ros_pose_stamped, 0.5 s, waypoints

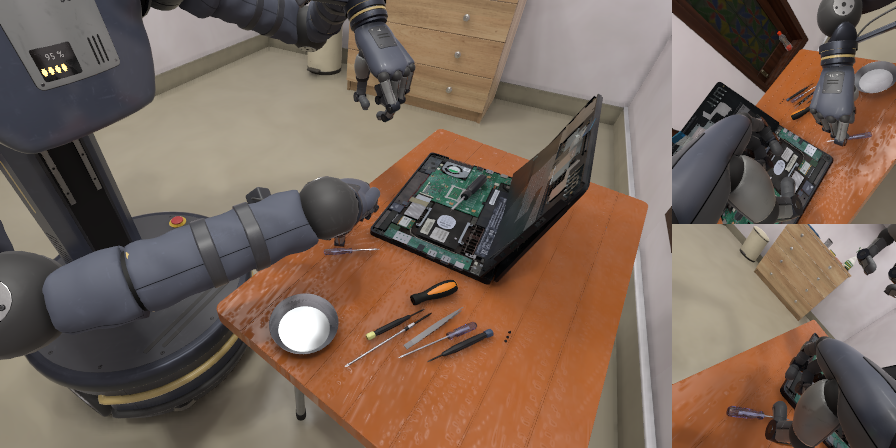R 488 140 563, 0 26 -96, -26 93 25, 16, tips 17 25 107, 17 69 108, 6 44 74, -10 40 66, -21 39 60. L 470 255 716, 0 0 -100, -86 50 0, 16, tips 17 -25 106, 17 -69 107, 6 -43 74, -10 -40 66, -21 -39 60. Camera 690 -290 1003, -34 65 -68, 87 49 3
right_pose: {position: {x: 0.4878, y: 0.1404, z: 0.5630}, orientation: {x: -0.132, y: 0.982, z: 0.132, w: 0.018}}
right_gripper: {position: 0.0161}
right_thumb: {thumb_x: 0.0173, thumb_y: 0.0250, thumb_z: 0.1067}
right_index: {index_x: 0.0171, index_y: 0.0687, index_z: 0.1075}
right_middle: {middle_x: 0.0062, middle_y: 0.0436, middle_z: 0.0739}
right_ring: {ring_x: -0.0096, ring_y: 0.0401, ring_z: 0.0659}
right_little: {little_x: -0.0209, little_y: 0.0392, little_z: 0.0595}
left_pose: {position: {x: 0.4701, y: 0.2550, z: 0.7161}, orientation: {x: 0.499, y: -0.867, z: 0.001, w: 0.000}}
left_gripper: {position: 0.0159}
left_thumb: {thumb_x: 0.0174, thumb_y: -0.0251, thumb_z: 0.1064}
left_index: {index_x: 0.0174, index_y: -0.0688, index_z: 0.1073}
left_middle: {middle_x: 0.0062, middle_y: -0.0434, middle_z: 0.0742}
left_ring: {ring_x: -0.0100, ring_y: -0.0403, ring_z: 0.0662}
left_little: {little_x: -0.0213, little_y: -0.0395, little_z: 0.0600}

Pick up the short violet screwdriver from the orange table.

right_pose: {position: {x: 0.4977, y: 0.1387, z: 0.5476}, orientation: {x: -0.294, y: 0.940, z: 0.052, w: 0.163}}
right_gripper: {position: 0.0162}
right_thumb: {thumb_x: 0.0172, thumb_y: 0.0249, thumb_z: 0.1069}
right_middle: {middle_x: 0.0065, middle_y: 0.0433, middle_z: 0.0739}
right_ring: {ring_x: -0.0096, ring_y: 0.0404, ring_z: 0.0651}
right_little: {little_x: -0.0208, little_y: 0.0394, little_z: 0.0600}
left_pose: {position: {x: 0.4701, y: 0.2550, z: 0.7160}, orientation: {x: 0.499, y: -0.867, z: 0.001, w: 0.000}}
left_index: {index_x: 0.0170, index_y: -0.0686, index_z: 0.1068}
left_middle: {middle_x: 0.0062, middle_y: -0.0435, middle_z: 0.0736}
left_ring: {ring_x: -0.0100, ring_y: -0.0404, ring_z: 0.0668}
left_little: {little_x: -0.0210, little_y: -0.0395, little_z: 0.0601}
